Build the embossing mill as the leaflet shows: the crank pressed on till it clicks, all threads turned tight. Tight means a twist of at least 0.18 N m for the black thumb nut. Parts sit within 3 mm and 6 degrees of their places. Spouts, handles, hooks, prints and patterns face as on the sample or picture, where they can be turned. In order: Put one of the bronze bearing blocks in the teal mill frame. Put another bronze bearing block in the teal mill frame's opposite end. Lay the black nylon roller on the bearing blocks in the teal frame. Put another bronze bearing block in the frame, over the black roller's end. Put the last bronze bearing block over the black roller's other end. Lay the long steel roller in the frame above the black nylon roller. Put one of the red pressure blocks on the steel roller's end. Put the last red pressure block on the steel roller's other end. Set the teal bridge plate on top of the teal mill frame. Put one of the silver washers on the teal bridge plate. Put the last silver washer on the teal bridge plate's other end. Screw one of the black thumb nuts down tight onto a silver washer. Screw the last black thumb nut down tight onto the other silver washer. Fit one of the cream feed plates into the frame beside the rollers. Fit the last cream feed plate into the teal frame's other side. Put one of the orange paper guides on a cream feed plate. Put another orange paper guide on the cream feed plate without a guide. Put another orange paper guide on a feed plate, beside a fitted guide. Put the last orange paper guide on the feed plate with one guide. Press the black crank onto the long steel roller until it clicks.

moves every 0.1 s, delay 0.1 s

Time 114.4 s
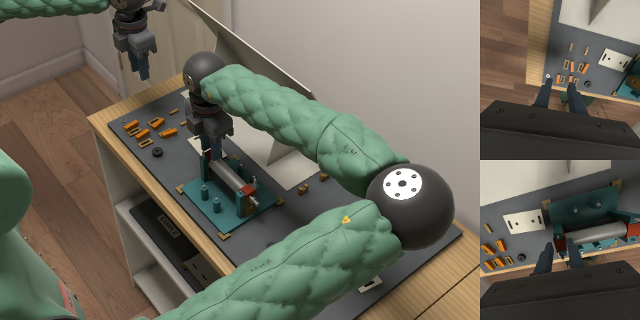C547 R482732475500600500560500420027e554654373 L440717525500600500561500421030e320691548

hold
hold
R501489497
R505479495500502500500
R517475489500507500500e502489483
R530480482500513500500
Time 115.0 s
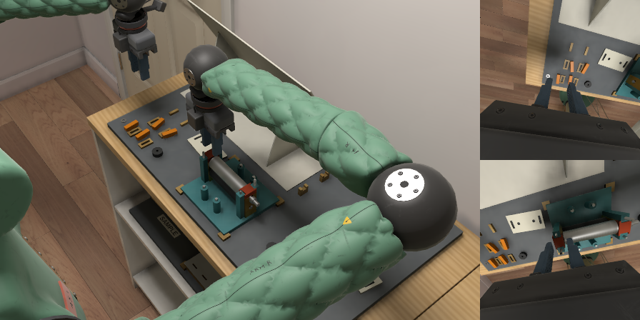C547 R484726474500600500558500419027e554653371 L440717525500600500561500421030e320691548

R541490475500518500500
R546500472500521500537
R549505471500522500500e513505460
R548505472500522500500e511504461
R547504472500522500500e510506461
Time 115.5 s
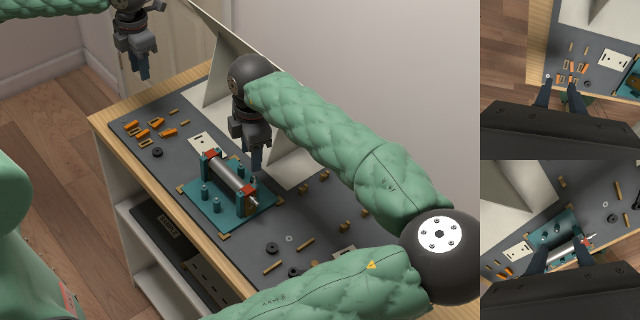C547 R509725459500600500523500403064e561651345 L440717525500600500561500421030e320691548

R547505471500522500500e509509462
R548505471500522500500e507508463
R549505471500523499500e506508464
R549506472500523499500e505510467
R549506474500522500500e504510470
